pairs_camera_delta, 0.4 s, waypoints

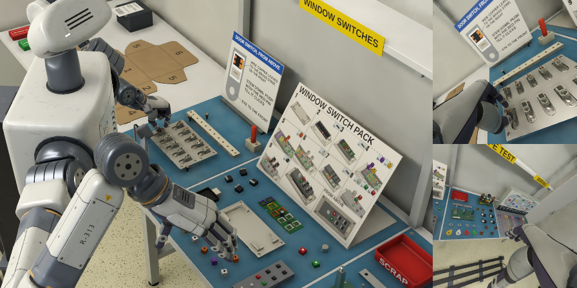R -37 168 1141, 0 78 63, 100 3 -4, 96, tips 15 -12 123, 21 106 124, 4 106 125, -13 107 122, -28 104 102. L -179 -59 2221, 10 75 66, -75 49 -44, 6, tips 15 -32 124, 15 -62 126, 6 -44 73, -10 -40 65, -22 -40 58. Base. Camera 1392, 0 -78 -63

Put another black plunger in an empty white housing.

L: position x=+21 y=-25 z=-1 rotation rx=-0.1 ry=-4.9 rz=-3.5 grip=-1 thumb thumb_x=+0 thumb_y=+0 thumb_z=+0 index index_x=-1 index_y=+0 index_z=+0 middle middle_x=+0 middle_y=+0 middle_z=+1 ring ring_x=+0 ring_y=+0 ring_z=-1 little little_x=+1 little_y=+1 little_z=+1 | base forward=+0 left=+0 turn_left=+0.0
